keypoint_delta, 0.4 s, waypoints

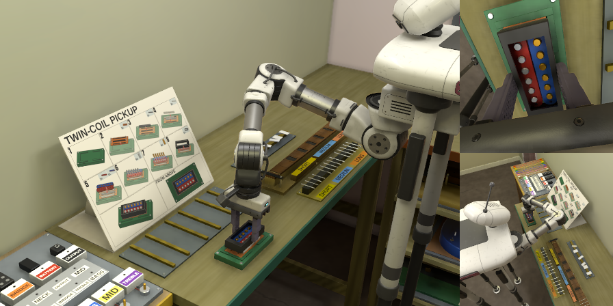R 63 857 1228, 0 100 0, -83 0 55, 48. Base. Camera 910, 1 45 89, 100 -3 0

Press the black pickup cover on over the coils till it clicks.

R500511499495500504505500497 B500500500
